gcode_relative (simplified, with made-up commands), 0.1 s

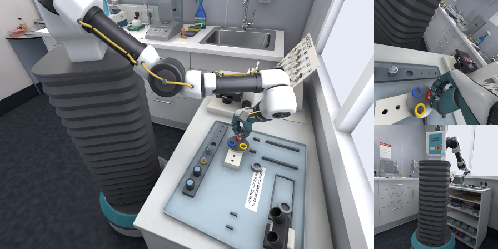R 494 -316 889, 1 0 -100, -25 97 0, 16, tips 15 31 124, 24 62 125, 6 61 126, -10 40 66, -21 40 60. Base. Camera 224 -801 1382, 11 76 -65, 99 -16 -3

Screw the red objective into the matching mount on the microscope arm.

G91 G1 X0.4 Y0.3 Z0.1 A0.1 B0.0 C-1.0 S0.0
M100 (thumb) 0.0 -1.3 0.0
M100 (index) 0.1 1.3 0.0
